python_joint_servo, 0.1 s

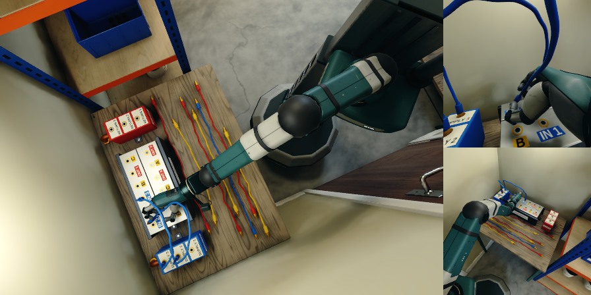R joints 34 59 82 -42 51, 737 -414 137, 87 -2 -49, 21 -89 41, 18, tips 17 23 107, 17 71 108, 7 43 74. Torso joints 657. Base. Camera 522 -269 1032, -11 -6 -99, -42 91 -1
arm.servo_j([0.593, 1.030, 1.428, -0.741, 0.895])
arm.gripper.move(0.018)
arm.move_thumb(0.017, 0.023, 0.107)
arm.move_index(0.017, 0.071, 0.108)
arm.move_middle(0.007, 0.043, 0.074)
torso.move(0.657)
base.move(0.000, 0.000, 0.000)

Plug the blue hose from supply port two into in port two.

arm.servo_j([0.592, 1.001, 1.492, -0.803, 0.754])
arm.gripper.move(0.019)
arm.move_middle(0.007, 0.043, 0.073)
